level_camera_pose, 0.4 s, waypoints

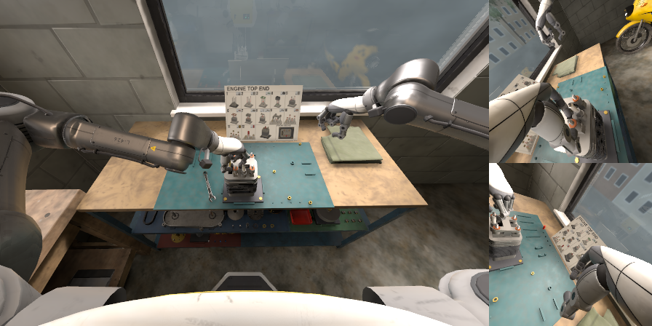R 293 370 445, 0 100 0, -57 0 82, 14, tips 16 30 122, 18 72 124, 7 47 80, -11 44 71. L -34 460 361, 3 100 1, -87 3 -50, 13, tips 16 -30 123, 18 -71 124, 7 -47 78, -11 -43 71. Base. Head 0 50. Camera 668, 0 77 64, 100 0 0
R573592361500600500443500582014t500500500i500500500m500500500r500500500 L492615340503600501413503450013t500500500i500500500m500500500r500500500 B500500500 E500500

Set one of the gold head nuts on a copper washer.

Rm500500499 L492607340503600501413503450013m500500502r500500501
